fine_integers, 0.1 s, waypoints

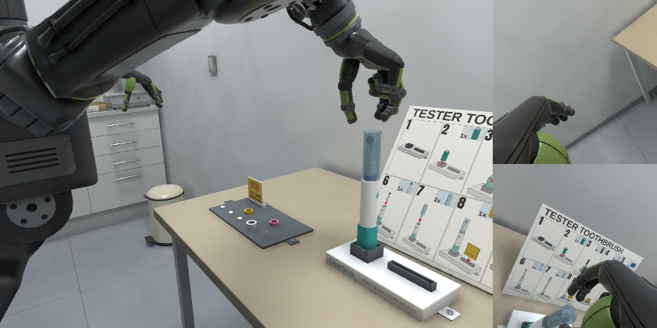R 499 -325 284, 2 2 -100, 94 -34 1, 38, tips 15 20 124, 24 73 125, 7 73 125, -10 40 63, -22 40 56. L 355 469 253, 0 0 -100, -100 0 0, 96, tips 15 12 123, 21 -106 124, 4 -106 125, -13 -107 122, -28 -104 102. Base. Camera 17 -721 379, 50 82 -28, 84 -53 -5
49872,-32548,28392,-25680,-18003,-442,3780,1516,2041,12399,2360,7329,12519,653,7314,12496,-973,3991,6335,-2189,3969,5613,35460,46900,25267,22209,-22209,-6,9600,1504,1198,12309,2112,-10565,12424,396,-10619,12530,-1256,-10691,12154,-2815,-10437,10222,0,0,0

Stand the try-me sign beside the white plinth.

49958,-26024,27066,-25818,-17858,-490,3771,1537,2050,12402,2355,7363,12523,657,7298,12495,-977,4046,6439,-2168,3959,5925,35527,46954,25211,22209,-22208,-3,9600,1502,1198,12309,2112,-10565,12424,396,-10619,12530,-1257,-10690,12154,-2816,-10437,10222,56,49,0
